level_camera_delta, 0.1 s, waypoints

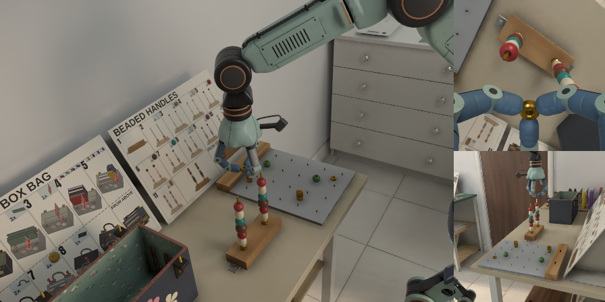R -21 590 784, 1 100 1, -51 1 -86, 14, tips 0 -15 132, 13 8 132, -13 7 132. Base. Camera 1610, -6 56 83, 99 10 0

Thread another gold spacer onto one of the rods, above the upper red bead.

R480506444499500500486t500502499i497498498m503498498 B500500500
